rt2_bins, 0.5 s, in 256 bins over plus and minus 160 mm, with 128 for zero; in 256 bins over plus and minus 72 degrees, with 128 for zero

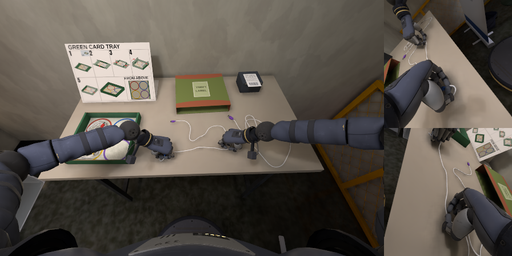R 478 -168 796, 0 0 -100, 45 89 0, 0, tips 17 36 104, 19 56 107, 6 44 72, -9 41 64, -22 40 58. L 430 120 800, 0 1 -100, 0 100 1, 0, tips 18 -37 106, 20 -49 107, 6 -45 65, -10 -42 58, -22 -41 52. Base. Head 0 54. Camera 122 0 1460, 58 0 -81, 0 -100 0

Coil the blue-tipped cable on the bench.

0 128 130 128 128 128 127 255 128 128 128 128 128 128 128 128 128 128 128 128 128 128 128 130 121 129 128 128 174 255 128 128 128 128 128 128 128 128 128 128 128 128 128 128 128 128 128 128 128 128
